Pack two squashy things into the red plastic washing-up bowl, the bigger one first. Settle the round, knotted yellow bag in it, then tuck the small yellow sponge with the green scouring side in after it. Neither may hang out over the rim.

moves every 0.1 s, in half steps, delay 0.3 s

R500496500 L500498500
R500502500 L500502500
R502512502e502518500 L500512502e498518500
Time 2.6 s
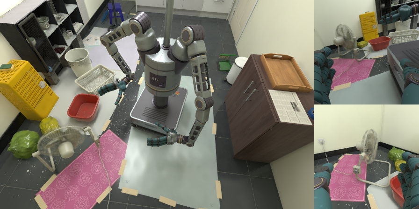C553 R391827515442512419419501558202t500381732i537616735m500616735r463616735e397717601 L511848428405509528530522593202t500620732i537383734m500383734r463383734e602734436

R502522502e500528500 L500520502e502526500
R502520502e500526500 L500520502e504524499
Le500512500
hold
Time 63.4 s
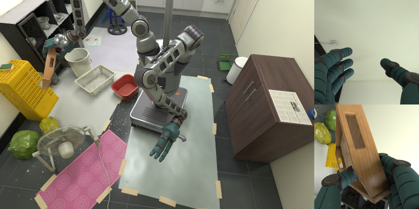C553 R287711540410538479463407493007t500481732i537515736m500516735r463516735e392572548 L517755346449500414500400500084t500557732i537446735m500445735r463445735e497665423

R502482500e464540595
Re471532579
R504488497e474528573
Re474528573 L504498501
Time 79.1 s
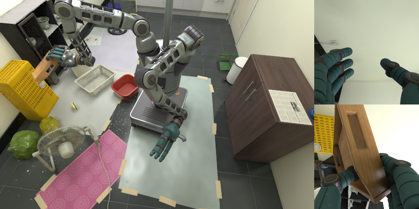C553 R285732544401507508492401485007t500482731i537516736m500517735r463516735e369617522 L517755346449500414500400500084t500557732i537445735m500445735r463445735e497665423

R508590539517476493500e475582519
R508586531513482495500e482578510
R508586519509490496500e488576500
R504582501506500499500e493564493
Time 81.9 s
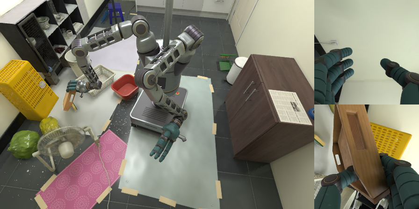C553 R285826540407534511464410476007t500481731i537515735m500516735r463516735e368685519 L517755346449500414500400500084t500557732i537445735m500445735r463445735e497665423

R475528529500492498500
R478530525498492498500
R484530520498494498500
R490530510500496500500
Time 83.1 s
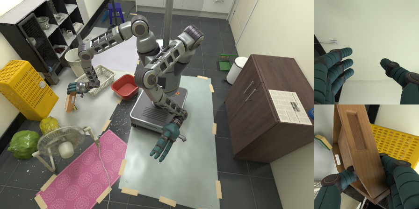C553 R277844547409541503460412475007t500481731i537515735m500516735r463516735e371701530 L518755346449500414500400500084t500557732i537445735m500445735r463445735e497665423

R526500487500500502500
R533496481500500502500
R538490478
R542488477500500502500
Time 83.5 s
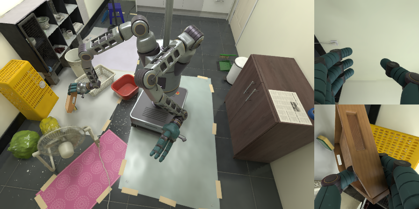C553 R281846546409542503459412475007t500481732i537514735m500515734r463516735e371701528 L517755346449500414500400500084t500557732i537445735m500445735r463445735e497665423

R544488477
R544488477
R550490474500500502500
R553490471
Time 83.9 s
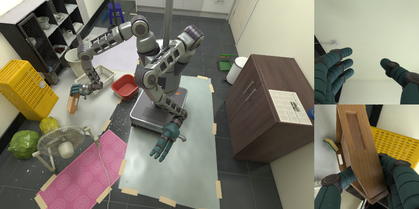C553 R290845541410543504458413475007t500481732i537514735m500515734r463515735e371699524 L517755346449500414500400500084t500557732i537445735m500445735r463445735e497665423

R557490470500500502500
R561490467
R561490467
R561490467500500502500
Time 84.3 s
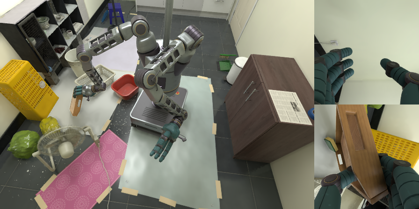C553 R300845535410544504456414475007t500481732i537514735m500515734r463515735e372697519 L517755346449500414500400500084t500557732i537445735m500445735r463445735e497665423

R555490471
R535492481
hold
R500494500
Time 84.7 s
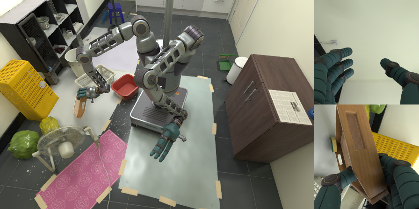C553 R313844528411545504455414475007t500481732i537514735m500515734r463515735e373696513 L517755346449500414500400500084t500557732i537445735m500445735r463445735e497665423

hold
R502492500498500502500
hold
R515492495498498500500
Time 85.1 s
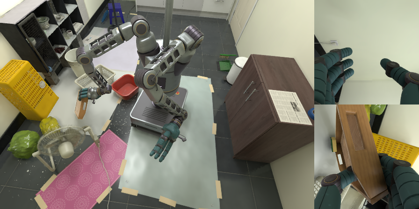C553 R314844527411545504455414475007t500481732i537514735m500515734r463515735e374697512 L517755346449500414500400500084t500557732i537445735m500445735r463445735e497665423

R539492482
R558490476500498502500e505502487
R565490481500496502500e508508488
R566490495498490502500
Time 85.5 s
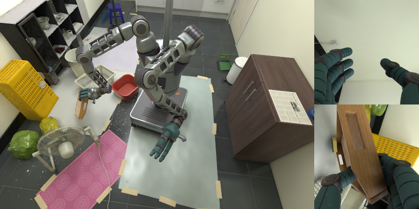C553 R317844526412547503454414476006t500481732i537514735m500515734r463515735e373695511 L517755346449500414500400500084t500557732i537445735m500445735r463445735e497665423

R566492505499486504500
R568494513499484504500
R567492517499482504500t500520492i500488495m500489495
R569492519498482502500
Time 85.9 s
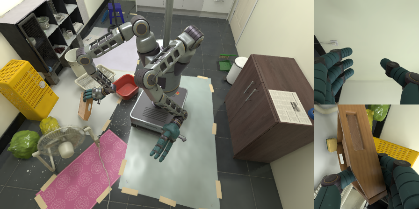C553 R331843523412548497454415473006t500480732i537514735m500515734r463515734e375697509 L517755346449500414500400500084t500557732i537445735m500445735r463445735e497665423

R566490522501484504500
R562492526501484504500
R560494533499482504500e512538520
R557494540499482504500e513542526
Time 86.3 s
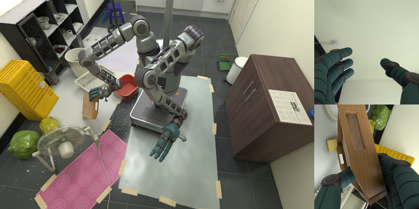C553 R345843526414549486458415468006t500480732i537514735m500515734r463515734e378703509 L517755346449500414500400500084t500557732i537445735m500445735r463445735e497665423

R552494547499482504500e515546525
R553496549499482504500e519550525
R551494551499482506500e522552528
R553494551499482506500e524552530
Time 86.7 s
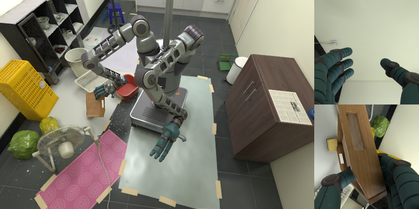C553 R358843535417549472462415462006t500480732i537514735m500515734r463515734e380711514 L517755346449500414500400500084t500557732i537445735m500445735r463445735e497665423

R551494549497484505500e525550532
R549496549497486505500e518544547
R547496552499486506500e505532575
R547496554499488506500e497522595
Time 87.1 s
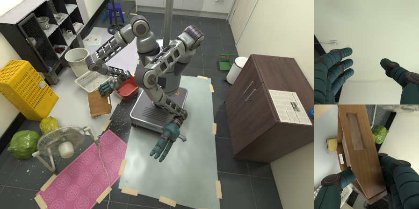C553 R368843544421549462467415459006t500480732i537514735m500515734r463515734e385721520 L517755346449500414500400500084t500557732i537445735m500445735r463445735e497665423

R546494554497490505500e496514603
R544494555497490505500e498510604
R542494555497490505500e501506606
R544496555496490503500e505504605
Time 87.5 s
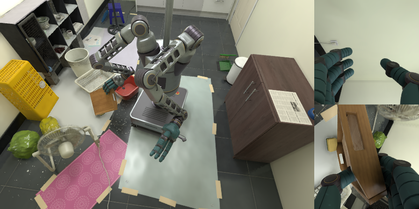C553 R378843554425548455472415456006t500480732i537514735m500515734r463515734e385727538 L517755346449500414500400500084t500557732i537445735m500445735r463445735e497665423

R544496555496490503500e509500604
R542496555499490504500e513496604
R539494553499490504500e515492603
R536494548496490503500e515490593
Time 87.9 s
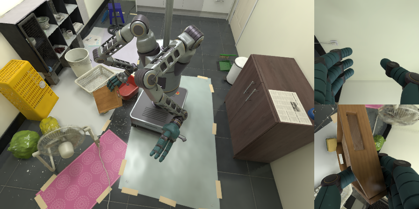C553 R389843567428547449476414455006t500480732i537514735m500515734r463515734e387728560 L517755346449500414500400500084t500557732i537445735m500445735r463445735e497665423

R530496539496492503500e516490578
R520496527498494502500e511490555
R509494513
hold
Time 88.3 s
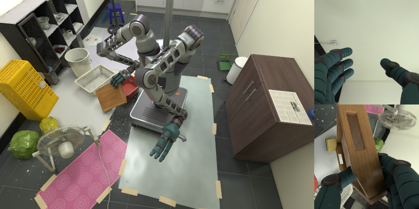C553 R396844576431546444479414454006t500480732i537514735m500515734r463515734e390727579 L517755346449500414500400500084t500557732i537445735m500445735r463445735e497665423

hold
R500494500496500503500
hold
hold
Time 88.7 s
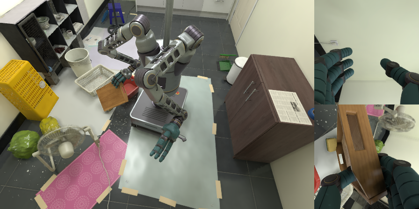C553 R397844576432547444479414454006t500480732i537514735m500515734r463515734e391726582 L517755346449500414500400500084t500557732i537445735m500445735r463445735e497665423

R502490500496504503500e501494514
R501484496493508504500e504490528
R502476489489516506500e509486545
R501470485485520509500e516486560
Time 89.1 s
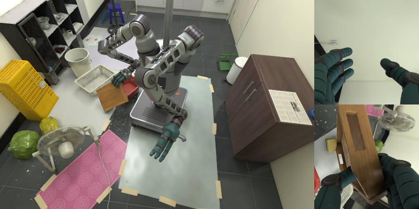C553 R397844576432546444478413455006t500480732i537514735m500515734r463515734e391726583 L517755346449500414500400500084t500557732i537445735m500445735r463445735e497665423

R502464479482526512500e527486576
R501458475480530512500e540488588
R501456473478530513500e551490594
R501456475478530513500e561498590
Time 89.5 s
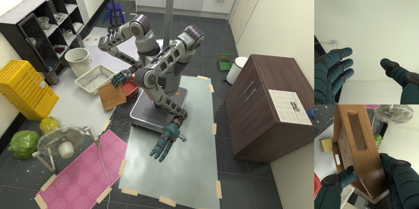C553 R396839573422541452474410465007t500480732i537515735m500516735r463515735e393722594 L517755346449500414500400500084t500557732i537445735m500445735r463445735e497665423

R497456474478528515500e564506577
R492458471478524515500e562510563
R478464470482520512500e548506545
R463470469486514511500e520502520
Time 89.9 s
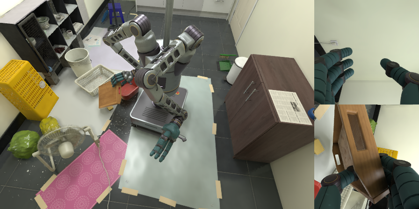C553 R395829567409530470473405485007t500480732i537515736m500516735r463515735e404720612 L517755346449500414500400500084t500557732i537445735m500445735r463445735e497665423

R444476466489506508500e491494496
R431484463493500507500e472488483
R423486462e463480479
R419486463e463478479
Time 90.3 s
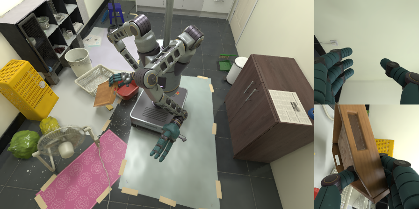C553 R388825561406527478474404494007t500480732i537515736m500516735r463515735e408719618 L517755346449500414500400500084t500557732i537445735m500445735r463445735e497665423

R419486463e463476479
R421484463499500504500e463476477
R422486465t500521492r500487494e465476476
R421486463e467478476
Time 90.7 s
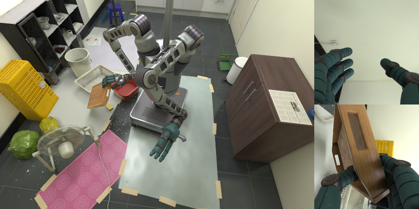C553 R370823553406526477474403495007t500480732i537515736m500516735r463515735e399713613 L517755346449500414500400500084t500557732i537445735m500445735r463445735e497665423

R419486463e469478476
R421486463497500505500e471480475
R422484465e471478475
R422486465499498504500e473480475
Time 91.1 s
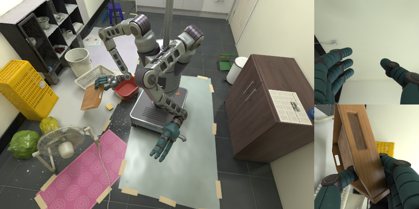C553 R353822545406527478473404494007t500481732i537515736m500516735r463516735e391707608 L517755346449500414500400500084t500557732i537445735m500445735r463445735e497665423

R419486463e474480475
R419484463499500504500e474480473
R421484463e476484470
R421484463499500504500e476482470
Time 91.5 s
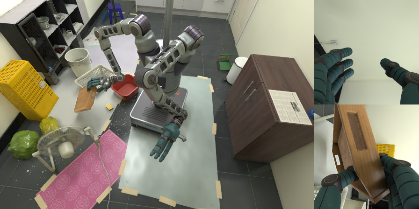C553 R333820536407528477473404494007t500481732i537515736m500516735r463516735e385701603 L517755346449500414500400500084t500557732i537445735m500445735r463445735e497665423

R421484463e480488469
R422486465499500504500e473482456
R420486465
R419484463498500502500
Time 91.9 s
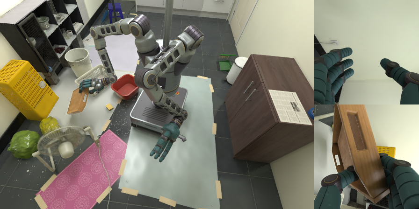C553 R318819529407529477472404494007t500481732i537515736m500516735r463516735e379696596 L517755346449500414500400500084t500557732i537445735m500445735r463445735e497665423

R422484465
R422482465
R419484463
R420484465e486494462
